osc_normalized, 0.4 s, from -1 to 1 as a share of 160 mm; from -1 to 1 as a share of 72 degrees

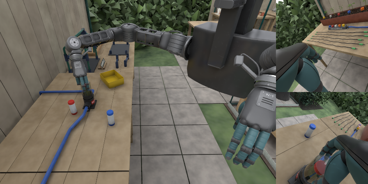R 498 -507 139, -2 -1 -100, 40 92 -2, 64, tips 15 7 124, 24 86 125, 6 86 125, -10 41 66. L 448 215 284, 11 -7 -99, -97 -24 -9, 96, tips 15 12 123, 21 -106 124, 4 -106 125, -13 -107 122. Camera 801 244 614, -56 -60 -57, -73 69 -1

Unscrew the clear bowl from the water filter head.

[0.007, 0.000, -0.002, 0.000, -0.004, -0.565, -0.30, 0.000, 0.000, 0.000, 0.000, 0.000, 0.000, 0.000, 0.000, 0.000, 0.000, 0.000, 0.000, 0.000, 0.001, 0.000, 0.000, 0.000, 0.000, -1.00, 0.000, 0.000, 0.000, 0.000, 0.000, 0.000, 0.000, 0.000, 0.000, 0.000, 0.000, 0.000]
